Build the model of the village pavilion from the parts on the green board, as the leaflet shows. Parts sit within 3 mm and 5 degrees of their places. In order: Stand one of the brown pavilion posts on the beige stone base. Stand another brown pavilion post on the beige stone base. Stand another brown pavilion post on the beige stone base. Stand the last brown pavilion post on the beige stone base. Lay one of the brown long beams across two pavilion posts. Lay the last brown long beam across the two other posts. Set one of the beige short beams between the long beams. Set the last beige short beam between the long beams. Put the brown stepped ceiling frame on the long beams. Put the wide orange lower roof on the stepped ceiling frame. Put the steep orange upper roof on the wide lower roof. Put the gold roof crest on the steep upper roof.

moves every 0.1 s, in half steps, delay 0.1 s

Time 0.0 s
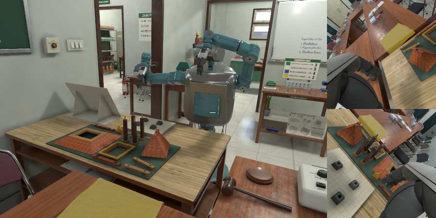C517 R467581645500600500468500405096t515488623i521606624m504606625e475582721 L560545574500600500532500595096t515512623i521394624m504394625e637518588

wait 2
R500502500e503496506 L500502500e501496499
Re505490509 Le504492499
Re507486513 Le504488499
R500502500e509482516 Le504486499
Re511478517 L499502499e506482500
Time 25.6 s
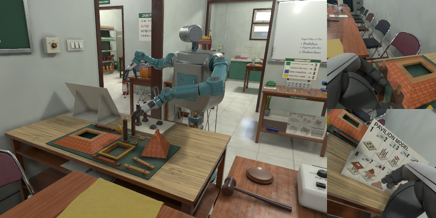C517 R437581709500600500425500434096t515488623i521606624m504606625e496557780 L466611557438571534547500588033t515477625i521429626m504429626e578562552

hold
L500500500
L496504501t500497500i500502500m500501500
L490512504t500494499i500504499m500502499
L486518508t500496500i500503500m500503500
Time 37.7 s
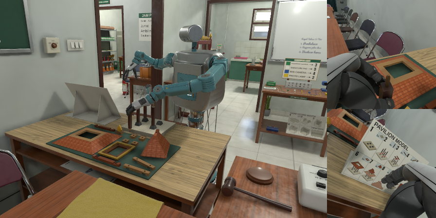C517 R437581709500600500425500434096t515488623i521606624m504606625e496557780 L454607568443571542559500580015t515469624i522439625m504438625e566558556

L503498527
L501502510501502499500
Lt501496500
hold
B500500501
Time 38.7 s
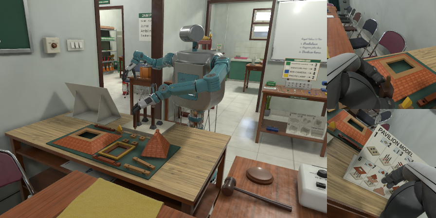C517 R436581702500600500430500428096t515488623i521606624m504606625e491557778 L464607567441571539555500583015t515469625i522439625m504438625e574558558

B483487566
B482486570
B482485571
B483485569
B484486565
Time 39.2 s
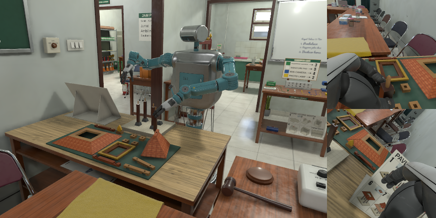C517 R435581678500600500451500413096t515488623i521606624m504606625e469556766 L498607555433571523532500595015t515469625i522439625m504438625e605558574

B486488558
B488491548
B491494535
B494496521
B498498508
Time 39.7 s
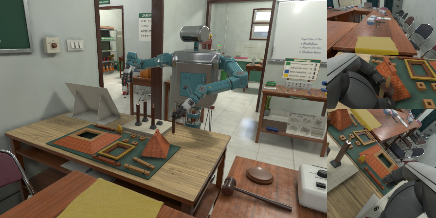C517 R439581660500600500468500405096t515488623i521606624m504606625e455556752 L523607551430571510514500599015t515469625i522439625m504438625e627558592

hold
hold
hold
hold
hold
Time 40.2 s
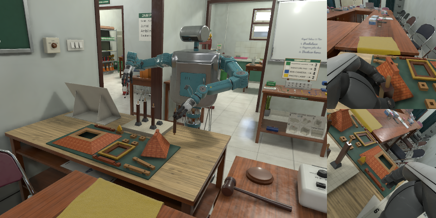C517 R439581660500600500469500405096t515488623i521606624m504606625e454557751 L523607551430571509513500599015t515469625i522439625m504438625e628558593

L498500504t502496498m501500500
L494498520500504500500
L485496539500508500500
L473494564501512499500
L465492585503516500500
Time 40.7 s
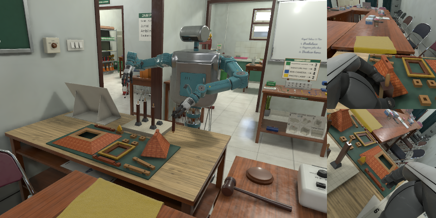C517 R439581660500600500469500405096t515488623i521606624m504606625e454557751 L521607557431571512517500599015t516469624i522439625m505438625e628559593

L462490594503518500500e486498500
L463490595501518499500e480496499
L462490594501518499500e473498501
L462492594504518499500e472500502
L462492596504520499500e465502503
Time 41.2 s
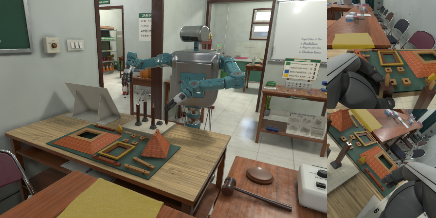C517 R439581660500600500469500405096t515488623i521606624m504606625e454556751 L510604582434571524532497595015t516469624i522439625m505438625e623559594

L463492595501520499500e463502505
L463496592501518499500t500497499m499501500e459504506
L465502585503516500500e459508509
L476518559503512500500
L489528529
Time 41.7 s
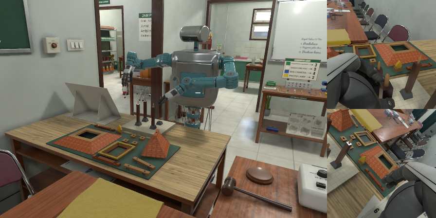C517 R439581660500600500469500405096t515488623i521606624m504606625e454557751 L501604607440571536547495588015t516469624i522439625m504438625e613560595

L498522510500502500500
hold
hold
L499500499
hold
L500500500
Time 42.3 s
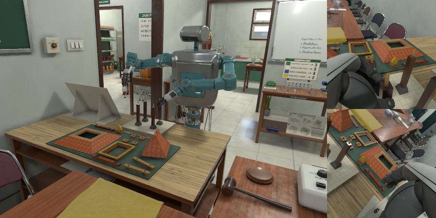C517 R439581660500600500469500405096t515488623i521606624m504606625e454557751 L500607609440571537548495587015t516469624i522439625m504438625e611564596

L501500501496498501500
L501500501491494503500
L501498504490492504500
L501498504490492504500
hold
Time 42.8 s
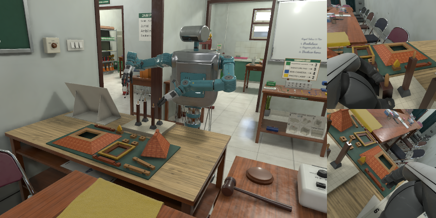C517 R439581660500600500469500405096t515488623i521606624m504606625e454557751 L500607609437572530545501589015t516469624i522439625m504438625e611566597

hold
hold
hold
L500502500499498499500
L500504500
L500508500
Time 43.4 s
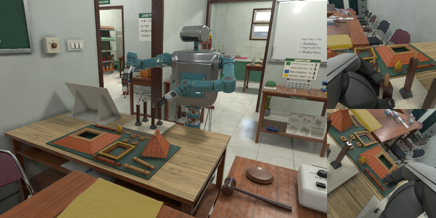C517 R439581660500600500469500405096t515488623i521606624m504606625e454557751 L500607609437572528543503590015t516469624i522439625m504438625e611567598

L500510500
L500510500
L500510500
L500510500
L500512500
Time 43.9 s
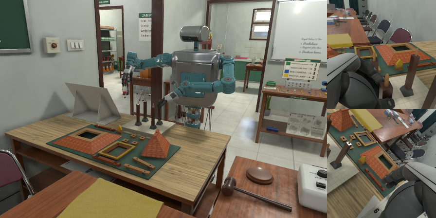C517 R439581660500600500469500405096t515488623i521606624m504606625e454557751 L500610609437573528543503590015t516469624i522439625m504438625e611569598

L500512500t499497500i499504499e499502501
hold
hold
hold
hold
Re500510497
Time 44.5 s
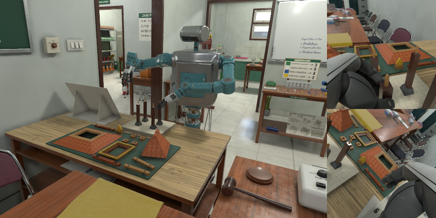C517 R439581660500600500469500405096t515488623i521606624m504606625e454556751 L500612609437573528543503590015t515469624i521440625m504438625e611570599

Re500530489
Re501542483
Re501544480
Re501544477
Re502546473
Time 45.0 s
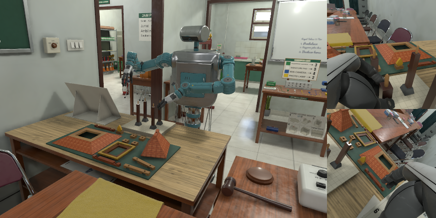C517 R439581660500600500469500405096t515488623i521606624m504606625e454564748 L500612609437573528543503590015t515469624i521440625m504438625e611570599

Re502546470
Re502546468
Re504546463
Re504544461
Re506542459
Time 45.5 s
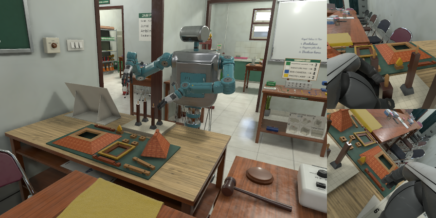C517 R439581660500600500469500405096t515488623i521606624m504606625e455577739 L500612609437573527543503590015t515469624i521440625m504438625e611570599

Re505530468
hold
hold
hold
hold
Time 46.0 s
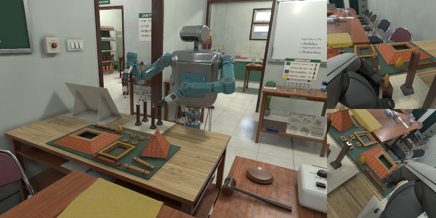C517 R439581660500600500469500405096t515488623i521606624m504606625e456583733 L500612609437573528543503590015t515469624i521440625m504438625e611570599

Lt500498500i500502500
Lt500499500i500501500
Lt500501500i500499500m500499500
Lt500502500i500498500m500498500
Lt500502500i500498500m500497500
Lt500503500i500497500m500497500
Lt500503500i500495500m500495500
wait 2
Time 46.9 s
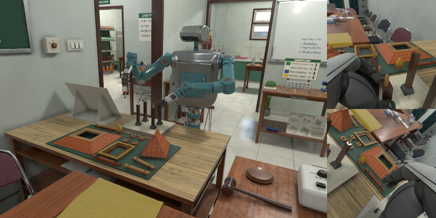C517 R439581660500600500469500405096t515488623i521606624m504606625e456583733 L500612609437573527543503590023t515473625i521436625m504435625e611570599

Li500498500
R497504494t500504501i500497501m500496500 L504496499t501503500i500497500m500498500
R491516481500502503500t500509501i500491501m500491500 L516482493t501504500i500496500m500497500
R483530461t500511501i500489501m500488500 L529470487
R472546441498504504500t500513500i500488500m500488500 L537464481497498500500t500502500
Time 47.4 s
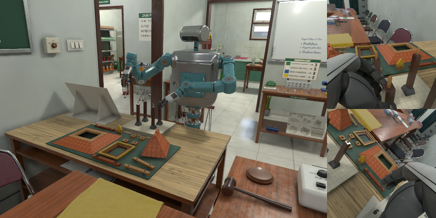C517 R437584657499600500468500405091t515494624i521599626m504601625e456583733 L502609608437573527543503590031t515476625i521430625m504430625e612569598

R464558427498506507500t500512500i500489500m500488500 L543462476494498497500e537464481
R463562422498508507500t500512500i500489500m500488500 L546464473492498494500e537458481
R461562421498506507500t500514500i500488500m500488500 L548464472490496493500e537460484
R461562421497506508500t500513500i500489500m500488500 L550464469489494491500e540462487
R461562421497506508500t500511500i500488500m500488500 L555462465488494490500e544458489
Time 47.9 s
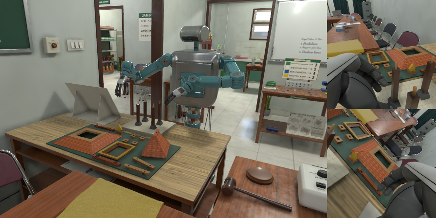C517 R428599637494600500463498407054t515513624i521582626m504582625e451580726 L515600601439577520540508591034t515478625i521429626m504429625e623560594

R464564421497506508500t500509500i500489500m500489500 L564456460485494490500e554450490
R463564420497506508500t500502500i500497500m500499500e504528431 L572450454485494490500e561444495
R463562420497508508500t500498500i500499500m500499500 L578448451483492488500e565444499
R463562420497508508500t500502500i500498500m500497500 L578448451482492487500e565448505
R463562420497506508500t500506499i500494499m500496499 L576448453482492487500e565450510
